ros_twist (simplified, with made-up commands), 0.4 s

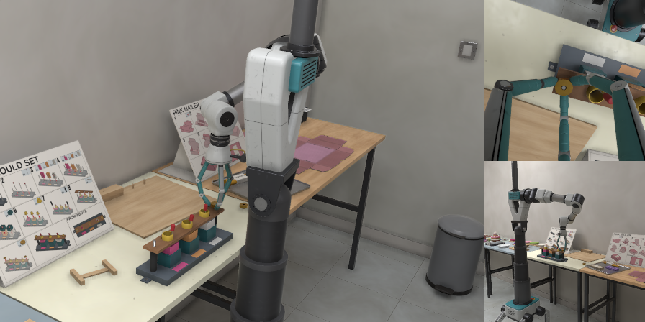R 274 -314 909, 0 0 -100, 36 93 0, 23, tips 0 -19 199, 16 8 199, -16 9 199. Base. Camera -386 1265 1705, 32 -88 -35, -92 -38 9

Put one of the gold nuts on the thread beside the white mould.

twist: {linear: {x: -0.002, y: 0.001, z: 0.004}, angular: {x: 0.01, y: 0.00, z: 0.13}}
gripper: {position: 0.022}
thumb: {thumb_x: 0.000, thumb_y: -0.031, thumb_z: 0.008}
index: {index_x: 0.042, index_y: 0.027, index_z: 0.017}
middle: {middle_x: -0.033, middle_y: 0.029, middle_z: 0.014}
cmd_vel: {linear: {x: 0.000, y: 0.000}, angular: {z: 0.000}}
